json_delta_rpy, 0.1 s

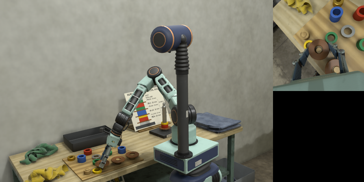R 402 288 915, 29 37 -88, 79 -61 0, 83. Base. Camera -942 1148 1674, 74 -63 -22, -66 -75 -5

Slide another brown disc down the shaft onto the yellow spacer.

{"arm": {"position": {"x": 1.8, "y": -10.9, "z": 15.0}, "rotation": {"roll": 0.0, "pitch": 0.0, "yaw": -1.5}, "grip": 0.53}}
